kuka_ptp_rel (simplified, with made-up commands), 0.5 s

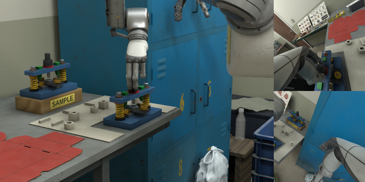R joints -30 74 70 131 -89 103 -141, 288 -456 312, -11 12 -99, 94 -31 -14, 104, tips 9 -10 133, 25 112 135, 7 113 135, -11 113 131. L joints 116 1 -116 77 -52 87 -1, 435 -99 117, -1 1 -100, 21 -98 -1, 28, tips 15 -28 134, 25 -73 135, 7 -73 135, -11 -43 71. Torso joints 706. Camera 89 1317 466, 22 -94 -25, -97 -23 -1

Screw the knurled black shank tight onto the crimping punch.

R: PTP_REL {A1 -0.01, A2 -0.05, A3 0.08, A4 0.03, A5 0.02, A6 0.04, A7 -0.02}
L: PTP_REL {A1 -1.00, A2 0.39, A3 -0.15, A4 -1.10, A5 2.68, A6 0.29, A7 3.72}
L: GRIP(10.1)
L: SET_thumb({thumb_x 0.5, thumb_y -12.6, thumb_z -4.7})
L: SET_index({index_x -0.8, index_y 7.7, index_z -1.6})
L: SET_middle({middle_x -1.0, middle_y 5.1, middle_z -2.2})
L: SET_ring({ring_x 0.0, ring_y -0.2, ring_z -4.9})
